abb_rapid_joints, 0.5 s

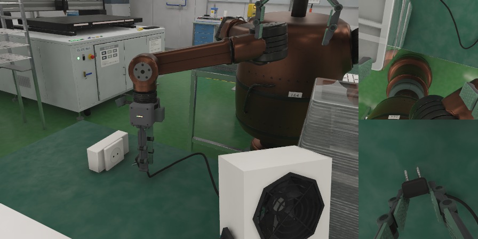R joints 115 -16 125 102 93 79 10, 663 -273 830, 7 5 -100, -96 -28 -8, 35. L joints 124 49 -77 80 -60 105 -118, 510 38 1181, 0 0 -100, 0 -100 0, 138. Torso joints 292. Camera 1225 114 1269, -81 -41 -41, -47 88 3
T_ROB_R: MoveAbsJ [114.6,-15.9,124.8,101.6,93.0,78.6,10.3], vmax, fine, tool0;
T_ROB_R: g_MoveTo 35.0;
T_ROB_L: MoveAbsJ [124.4,49.5,-77.1,80.4,-60.1,104.8,-117.9], vmax, fine, tool0;
T_ROB_L: g_MoveTo 138.0;
Set_torso [292.1];

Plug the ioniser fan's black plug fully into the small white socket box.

T_ROB_R: MoveAbsJ [110.7,-18.1,119.6,100.2,86.3,73.1,29.3], vmax, fine, tool0;
T_ROB_R: g_MoveTo 0.3;
